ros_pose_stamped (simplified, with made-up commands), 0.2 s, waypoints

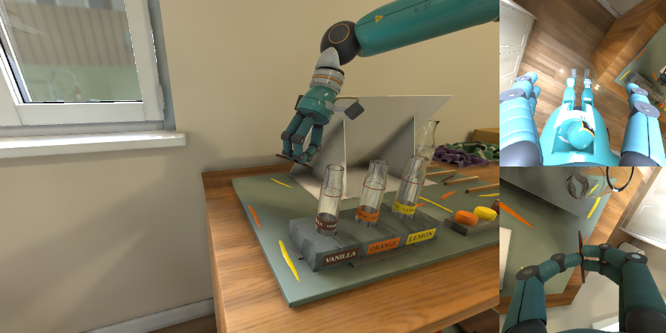R 371 -408 154, 8 37 -93, 0 93 37, 0, tips 0 -10 129, 12 6 131, -12 7 131. L 440 -21 428, 1 0 -100, 0 -100 0, 126, tips 0 75 145, 12 -74 147, -12 -74 147. Base. Head -46 21. Camera 173 -67 292, 65 -67 -36, -72 -70 0
right_pose: {position: {x: 0.3706, y: -0.4082, z: 0.1538}, orientation: {x: 0.008, y: 0.981, z: 0.188, w: 0.039}}
right_gripper: {position: 0.0000}
right_thumb: {thumb_x: 0.0000, thumb_y: -0.0099, thumb_z: 0.1293}
right_index: {index_x: 0.0115, index_y: 0.0061, index_z: 0.1309}
right_middle: {middle_x: -0.0115, middle_y: 0.0065, middle_z: 0.1309}
left_pose: {position: {x: 0.4397, y: -0.0215, z: 0.4282}, orientation: {x: -1.000, y: 0.000, z: -0.003, w: 0.000}}
left_gripper: {position: 0.1261}
left_thumb: {thumb_x: 0.0000, thumb_y: 0.0751, thumb_z: 0.1454}
left_index: {index_x: 0.0115, index_y: -0.0740, index_z: 0.1466}
left_middle: {middle_x: -0.0115, middle_y: -0.0740, middle_z: 0.1466}
base: {forward: 0.0000, left: 0.0000, turn_left: 0.000}
head: {pan: -0.799, tilt: 0.368}

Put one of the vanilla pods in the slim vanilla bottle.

right_pose: {position: {x: 0.3612, y: -0.3999, z: 0.1826}, orientation: {x: 0.149, y: 0.958, z: 0.238, w: 0.051}}
right_gripper: {position: 0.0004}
right_thumb: {thumb_x: 0.0000, thumb_y: -0.0069, thumb_z: 0.1275}
right_index: {index_x: 0.0115, index_y: 0.0032, index_z: 0.1294}
right_middle: {middle_x: -0.0115, middle_y: 0.0045, middle_z: 0.1294}
left_pose: {position: {x: 0.4394, y: -0.0210, z: 0.4281}, orientation: {x: -1.000, y: 0.000, z: 0.000, w: 0.000}}
base: {forward: -0.0001, left: -0.0001, turn_left: 0.000}
head: {pan: -0.797, tilt: 0.366}
